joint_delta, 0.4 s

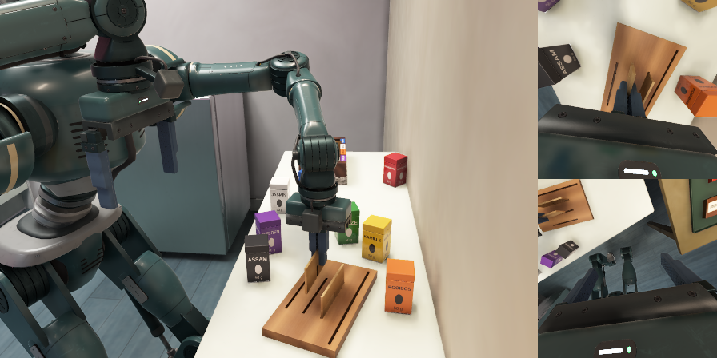R joints 130 50 -102 114 -59 97 -117, 366 -199 331, 0 0 -100, 0 -100 0, 110. L joints 94 23 -109 85 -85 73 -26, 500 89 76, 1 0 -100, 100 4 1, 3. Torso joints 311. Base. Camera 775 -619 557, -43 82 -39, 89 45 -5

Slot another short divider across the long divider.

L560673493649501532624497 B500500500
